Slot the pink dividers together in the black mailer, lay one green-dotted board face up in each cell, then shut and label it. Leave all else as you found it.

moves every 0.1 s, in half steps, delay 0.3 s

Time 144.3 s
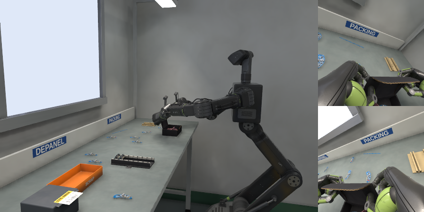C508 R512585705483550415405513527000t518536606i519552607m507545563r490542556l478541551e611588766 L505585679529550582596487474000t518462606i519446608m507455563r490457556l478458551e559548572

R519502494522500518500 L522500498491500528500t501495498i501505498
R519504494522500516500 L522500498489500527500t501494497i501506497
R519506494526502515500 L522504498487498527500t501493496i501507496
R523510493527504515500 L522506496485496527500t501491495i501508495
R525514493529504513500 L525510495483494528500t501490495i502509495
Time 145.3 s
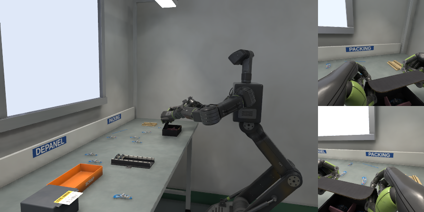C508 R523587702459571443409468525000t517536606i520552607m507545563r490543556l478542551e620593767 L515588675496571570592531474000t518462606i520446607m507455563r490457556l478458551e566557564

R508518500t504514493
R502514502500500500500
R499510504 Lt505486492i502510494
hold
hold
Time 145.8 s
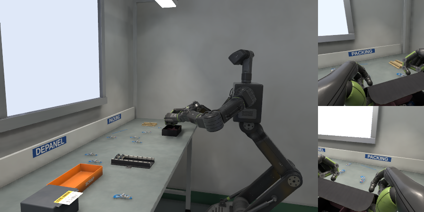C508 R526590702453572449412460524000t516535607i520552607m507545563r490543556l478542551e625597766 L518591675487572568588540475000t516464607i519446607m507455562r490457556l478458551e570563563

R500510508t502508496i500493497
R501510514t500501500i500499500
R500510522t500498500i500502500
R499510527t500496500i501504500
R501504524t500492499i500512500m500499502r500499502l500499501 Lt506486492i501510495
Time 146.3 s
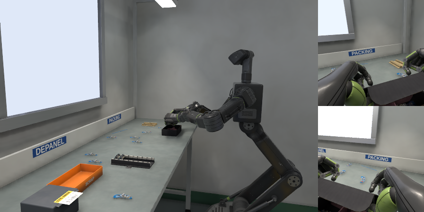C508 R526590702453572448412459524000t516534607i519552607m507545563r490543556l478542551e625597766 L518591675487572568588539475000t516464607i520446607m507455563r490457556l478458551e569563564

R502498520t499481500i498526499m500499506l501498503
R502496520t498481509i496530512m500500507r500498506l501498506
R502494520t498483511i496521512m500500506r500499504l500499504
R502494520t500491508m500500506l500500502
R502496520t500496503i499501502r500500502l500500502
